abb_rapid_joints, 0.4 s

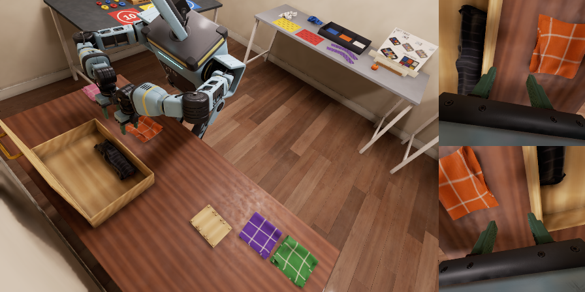R joints 109 25 -83 105 82 -93 -11, 470 -64 132, 4 3 -100, 100 0 4, 56. L joints 131 24 -110 106 97 -70 -11, 470 68 132, 4 -5 -100, -100 -1 -4, 56. Torso joints 404. Base. Camera 878 759 1005, -57 -30 -76, -64 75 19
T_ROB_R: MoveAbsJ [108.6,25.0,-82.8,105.0,81.8,-93.3,-10.9], vmax, fine, tool0;
T_ROB_R: g_MoveTo 56.3;
T_ROB_L: MoveAbsJ [131.5,23.8,-110.2,105.8,97.4,-69.8,-10.8], vmax, fine, tool0;
T_ROB_L: g_MoveTo 55.8;
Set_torso [403.7];
Set_base [0.0,0.0,0.0];

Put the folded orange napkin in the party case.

T_ROB_R: MoveAbsJ [107.6,26.5,-83.5,118.3,79.7,-92.1,0.2], vmax, fine, tool0;
T_ROB_L: MoveAbsJ [133.4,26.2,-111.3,119.8,92.0,-66.4,1.6], vmax, fine, tool0;
Set_torso [402.7];
